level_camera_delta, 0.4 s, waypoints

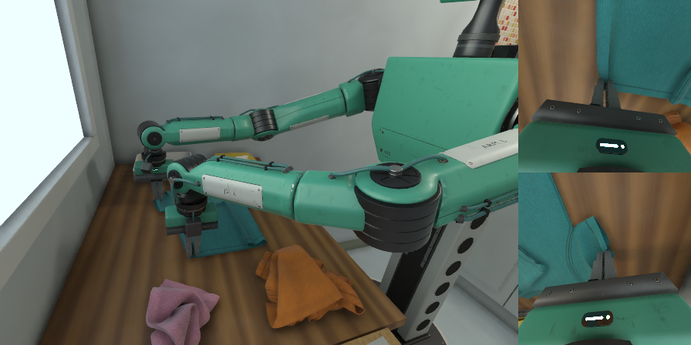R -294 427 701, 0 100 1, -94 1 -34, 2. L -127 432 470, -1 100 0, 94 1 34, 5. Base. Camera 1227, 3 41 91, 100 -8 0

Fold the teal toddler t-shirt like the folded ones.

R517470506500500500498 L508489503499500504502 B500500500
